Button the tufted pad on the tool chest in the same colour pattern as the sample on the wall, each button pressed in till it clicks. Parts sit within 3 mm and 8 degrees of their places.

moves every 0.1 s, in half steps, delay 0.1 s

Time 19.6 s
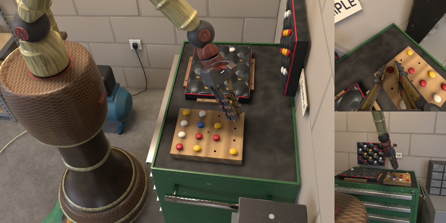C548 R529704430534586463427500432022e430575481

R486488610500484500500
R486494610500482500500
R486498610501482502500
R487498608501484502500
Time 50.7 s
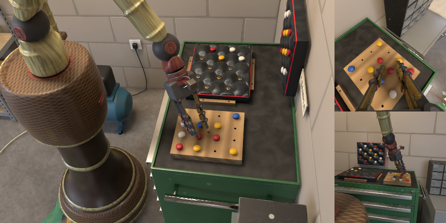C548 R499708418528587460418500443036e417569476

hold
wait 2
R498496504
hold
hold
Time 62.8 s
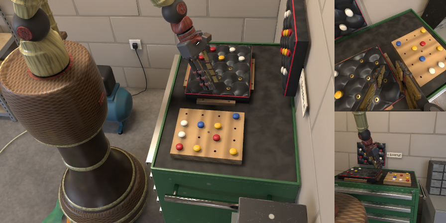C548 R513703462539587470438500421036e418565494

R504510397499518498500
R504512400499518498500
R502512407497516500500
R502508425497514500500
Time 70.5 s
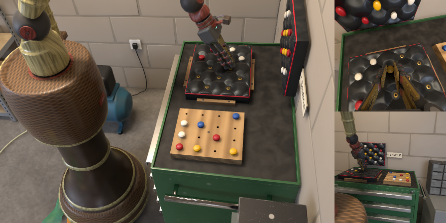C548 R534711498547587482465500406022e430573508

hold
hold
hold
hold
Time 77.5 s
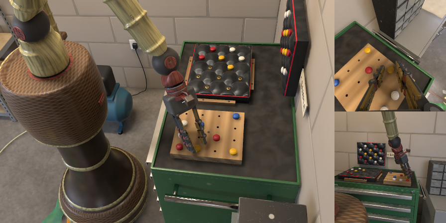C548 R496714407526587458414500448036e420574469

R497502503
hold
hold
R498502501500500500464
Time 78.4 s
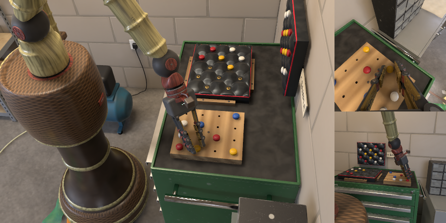C548 R496715406525587457414499448025e420575469

hold
hold
R498498504
R498488504
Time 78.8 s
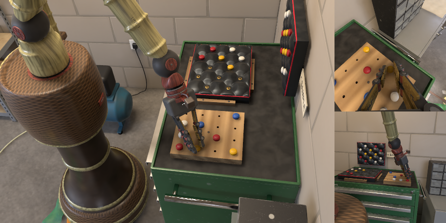C548 R496715406525587457414499448022e420575469

R500474503
R498456501
R497448505
R501450528500494500500
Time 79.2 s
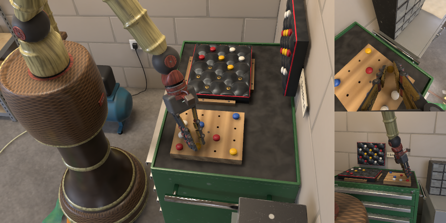C548 R496709407526587458414500448022e417570471

R507458557500488500500
R514470588498484501500
R518480608500480500500
R518490616500478500500
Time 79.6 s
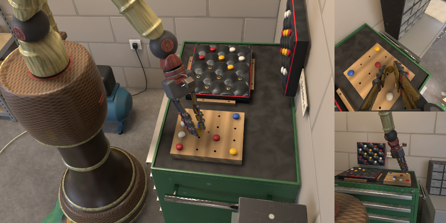C548 R498702417529587459418500442022e414566477

R519494615500476500500
R518498616501476502500
R519498615503476500500
R519500615503478500500
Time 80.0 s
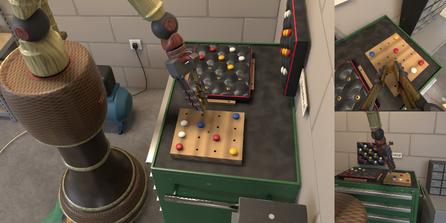C548 R503701444535587464430499428022e413563489

R516500615502478499500
R516498615502478499500
R518498616503476500500
R519498615503476500500
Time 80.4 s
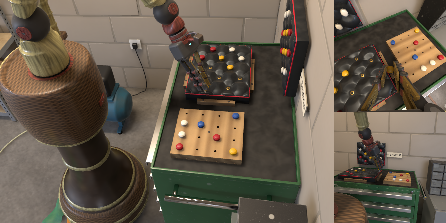C548 R507701465540586470441499420022e412562496

R519502612502476499500
R517506606502478499500
R515508600501478502500
R511510580501480502500
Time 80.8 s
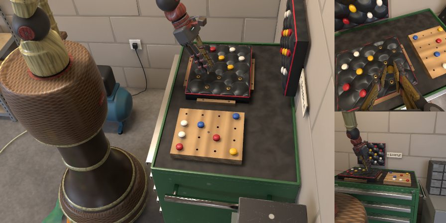C548 R512702489544587477455499411022e414563505

R508510556502484499500
R502504527
hold
hold
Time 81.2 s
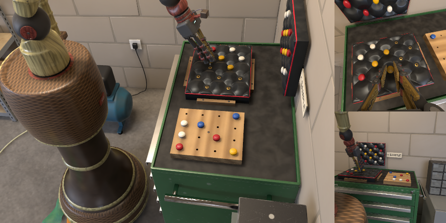C548 R515704502546587482465499406022e415564509

hold
hold
hold
R497498497
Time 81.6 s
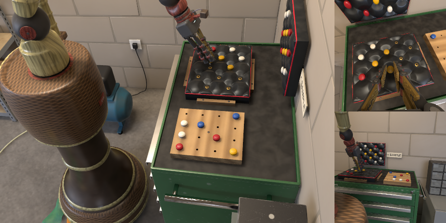C548 R515704502546587482465500406022e415564509

R496498495
hold
hold
hold
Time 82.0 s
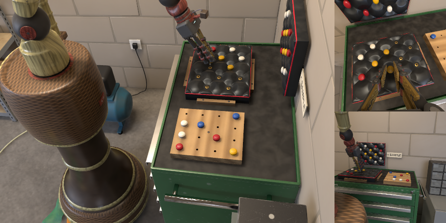C548 R514704502546587482465500406022e415564509

R497506500
R496514501
R496514501
R497508500
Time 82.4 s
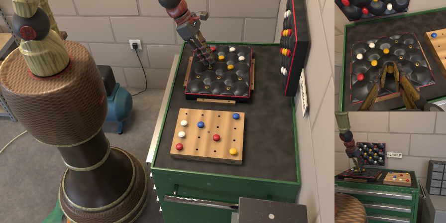C548 R514706502546587482465500406022e416565509

R497510500
R496512498
R496508498
hold
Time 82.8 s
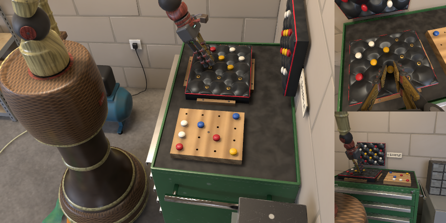C548 R514709502546587482465500406022e417568509

hold
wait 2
R499508498
R497516500501500502510
R496514498500500500508
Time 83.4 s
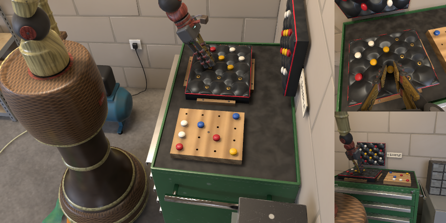C548 R514711502546587482465500407022e418569509

hold
hold
hold
hold
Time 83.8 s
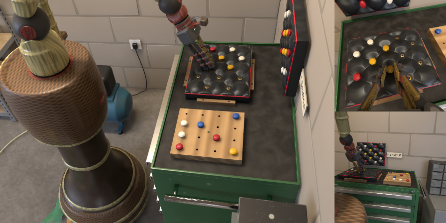C548 R514712502546587482465500406026e418570509

R499494498
R502480499
R503466497500500500484
R512472498
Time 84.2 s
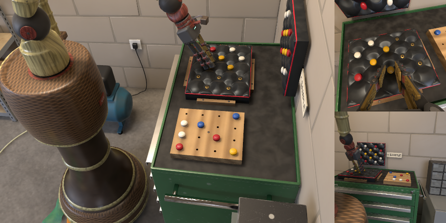C548 R515709502546587482465500406027e417567509

R518486500
R516496500
hold
hold
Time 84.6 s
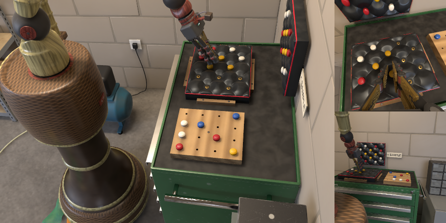C548 R518708502546587482465499406014e420567509

R495496497502500499486
R496496498
hold
hold
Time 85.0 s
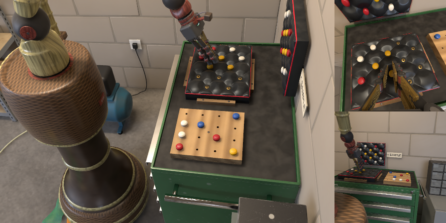C548 R518707502546587483465500406014e419567509

hold
hold
R496498498
R496506498
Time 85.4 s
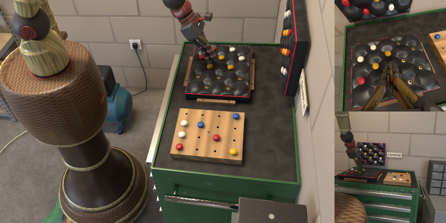C548 R518707502546587482465500406000e419567509

R497514497
R499520498
R499522498
R499528498
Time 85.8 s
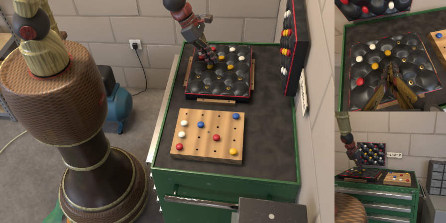C548 R518710502547587482465500407000e420568509

R499534498
R499536498
hold
hold
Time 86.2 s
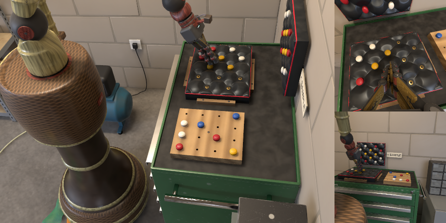C548 R518710502547586482465500406000e422570510

R499506498
R495480494501500502536
R494468471500504500500
R492462444500510497500
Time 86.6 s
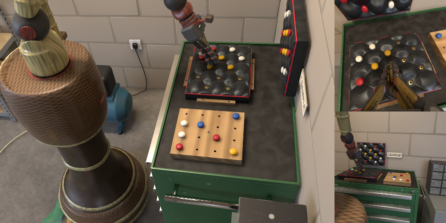C548 R519709502545587482464499407000e421568509

R487468417502516499500
R488478400502518499500
R494488395500520500500
R496494396500520500500
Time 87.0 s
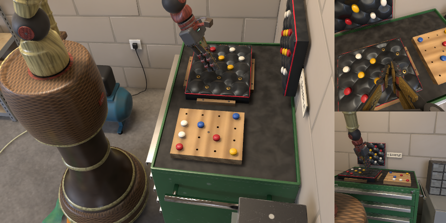C548 R516703484544587478454500411012e418564503

R494496397499520498500
R491496397499520498500
R490496396497520500500
R493496396498520501500
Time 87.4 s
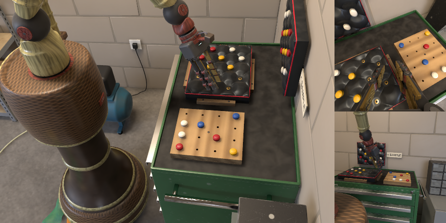C548 R515703460540587471440500420036e419565493

R493500396500518500500
R494502395499520498500
R493506396499520498500
R493508399497520500500
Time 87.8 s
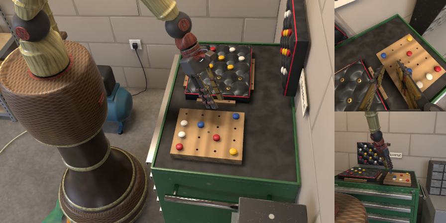C548 R514704438535587466430500429036e422567484

R492510401497520500500
R493512409499518498500
R494510429500516500500
R494506450498512501500
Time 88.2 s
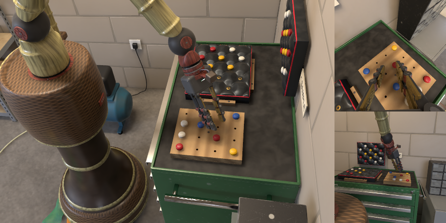C548 R513707421531587462422500437036e424571477

R498500476497508500500
R498498494
R497496503499500498500
hold
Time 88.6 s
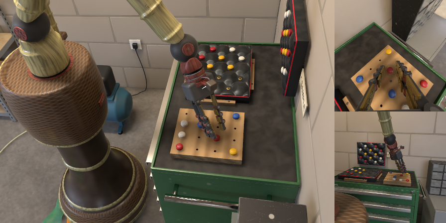C548 R512708416529587460419500441036e425573474

R498496501
R498498501
R498510501
R498524504
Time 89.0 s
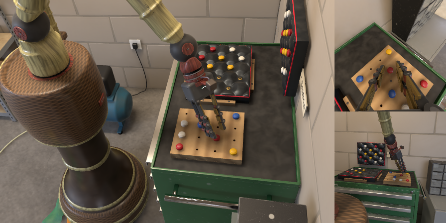C548 R512708416529587460419500441036e425573474

R497530503
R497526503
R496516501
R496510501
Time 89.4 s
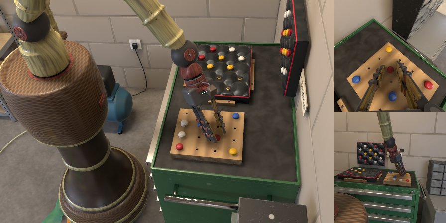C548 R512715416529587460419500441036e428577473

R498502501
R498502501500500500464
hold
hold
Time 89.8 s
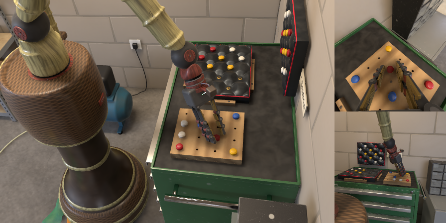C548 R512715416529587460419500441036e428577473

hold
hold
hold
hold
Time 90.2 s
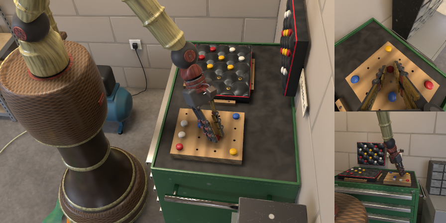C548 R512715416529587460419499441023e428578473

hold
hold
hold
R498494501
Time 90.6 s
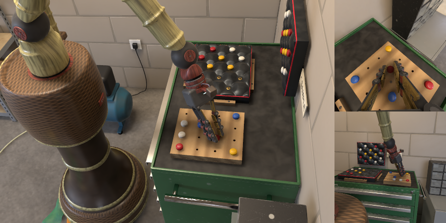C548 R512715416529587459419499441022e428578473

R498482501
R498466501
R497450503
R500448513500498500500
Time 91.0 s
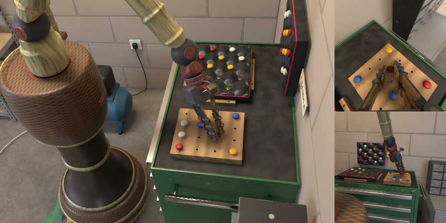C548 R513711416529587460419500441022e427576473

R510454533500492500500
R522466557500486500500
R531476579500480500500
R537484592500478500500
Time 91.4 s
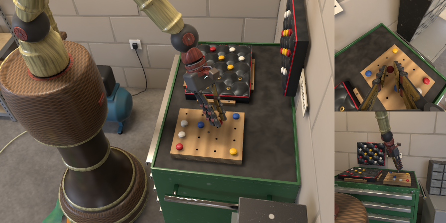C548 R516703424532587462424500435022e424570477

R538492597500478500500
R536496595502478499500
R535498594502478499500
R535498594502478499500
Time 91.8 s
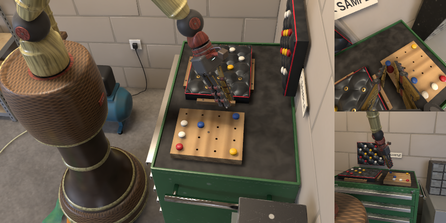C548 R525702444538586467435500424022e425569485

R535498594502478499500
R535498594502476499500
R535500594501476502500
R535504591501478502500
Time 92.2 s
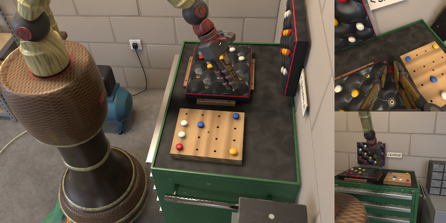C548 R533702463543587474448500414022e428569492

R534506586502478499500
R528510573502480499500
R520506554502484499500
R509506532502490499500
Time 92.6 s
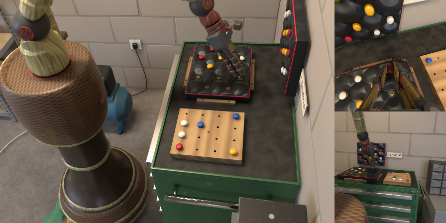C548 R541704480546587480461499408022e432572499

R502500514502494499500
hold
hold
hold
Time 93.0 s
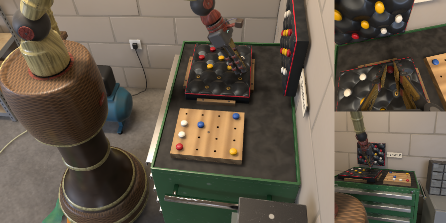C548 R542704483547587482465500406022e433572500

hold
R496506495
R495512494
R493514495
R495510497
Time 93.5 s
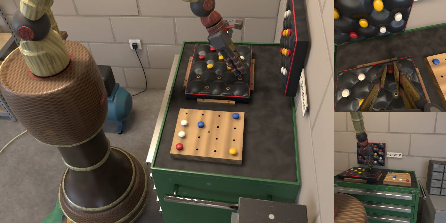C548 R542706483547587482465500406022e434573500

R496510498
R496510498
R497506500
R497502500
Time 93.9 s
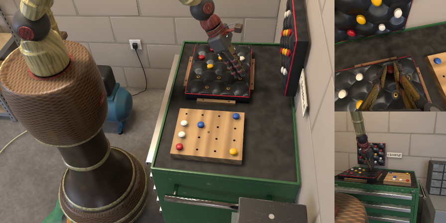C548 R541709483546587482465500406022e435575500

hold
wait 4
R496496498
hold
hold
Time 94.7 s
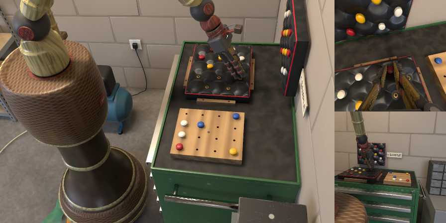C548 R541709483547587482465500406022e435575500

R496508498
R497516500500500500510
R497514500500500500508
hold
